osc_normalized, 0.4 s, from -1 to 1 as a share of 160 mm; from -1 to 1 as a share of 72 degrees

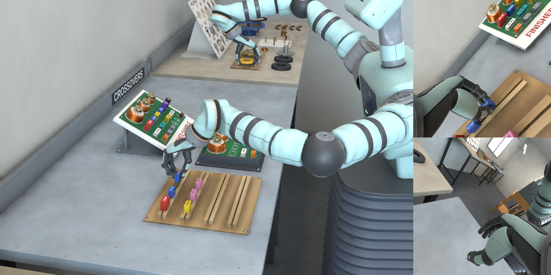R 471 -469 994, 0 0 -100, -100 0 0, 39, tips 12 13 105, 18 65 105, 3 65 105. L 663 231 899, 1 1 -100, -98 18 -1, 8, tips 12 -28 104, 20 -48 106, 6 -49 105. Base. Camera 540 1414 1538, 4 -91 -41, -100 -5 1

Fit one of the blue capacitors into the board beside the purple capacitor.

[0.000, 0.000, 0.000, 0.000, 0.000, 0.000, 0.02, 0.000, 0.000, 0.000, 0.000, 0.000, 0.000, 0.000, 0.000, 0.000, -0.178, -0.331, 0.287, 0.000, 0.000, 0.000, 1.00, 0.000, 0.000, 0.000, 0.000, 0.000, 0.000, -0.003, 0.000, 0.006, 0.000, 0.000, 0.000]
